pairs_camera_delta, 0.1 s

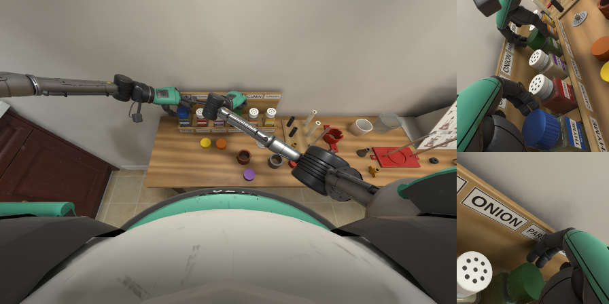R 31 -178 658, 26 29 92, 38 -91 18, 55, tips 15 11 124, 24 81 125, 6 81 125, -10 40 66, -22 39 59. L -202 -178 658, 15 20 97, -96 27 10, 54, tips 15 -12 124, 23 -81 125, 6 -81 125, -10 -40 66, -21 -39 59. Base. Head 0 63. Camera 1433, 0 -44 -90

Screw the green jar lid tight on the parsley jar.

R: position x=+1 y=+2 z=-2 rotation rx=+1.0 ry=-12.2 rz=-25.1 grip=-1 thumb thumb_x=+0 thumb_y=+1 thumb_z=+0 index index_x=+0 index_y=+0 index_z=+0 middle middle_x=+0 middle_y=+0 middle_z=+0 ring ring_x=+0 ring_y=+0 ring_z=+0 little little_x=+1 little_y=+0 little_z=-1 | L: position x=+3 y=+0 z=-2 rotation rx=+1.1 ry=-11.4 rz=-25.4 grip=-1 thumb thumb_x=+0 thumb_y=+0 thumb_z=+0 index index_x=+0 index_y=+0 index_z=+0 middle middle_x=+0 middle_y=+0 middle_z=+0 ring ring_x=+0 ring_y=+0 ring_z=+0 little little_x=+0 little_y=+0 little_z=+0 | base forward=+0 left=+0 turn_left=+0.0
